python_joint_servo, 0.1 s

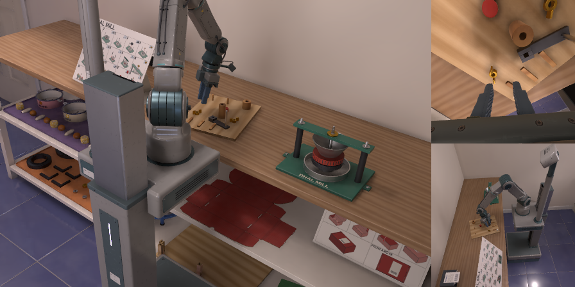R joints -38 31 -25 117 30 49 24, 440 160 92, -20 11 -97, -53 -85 1, 31. Torso joints 592. Base. Camera -876 -844 929, 69 49 -53, 60 -80 4
arm.servo_j([-0.655, 0.543, -0.428, 2.036, 0.517, 0.847, 0.427])
arm.gripper.move(0.031)
torso.move(0.592)
base.move(0.000, 0.000, 0.000)

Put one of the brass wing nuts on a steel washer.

arm.servo_j([-0.660, 0.595, -0.388, 2.004, 0.546, 0.838, 0.418])
